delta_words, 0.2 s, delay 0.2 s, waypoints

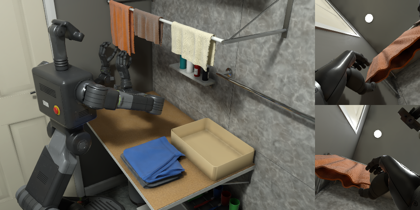R -189 574 1724, 37 -67 65, -57 -71 -41, 56, tips 15 11 124, 21 82 126, 4 83 125, -12 83 122, -27 85 109. L -298 575 1914, 57 -71 41, 57 71 42, 50, tips 15 -14 124, 21 -79 125, 4 -80 125, -13 -80 122, -27 -82 109. Base. Camera 1806, 0 46 89, 100 1 0

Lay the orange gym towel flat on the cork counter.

R right 1 up 10 ccw 1 close 1t500499500i500500500r500500500l500501500 L right 1 up 10 away 2 tipaway 0 open 1t501501500i500499500m500499500l500500500 B500500501
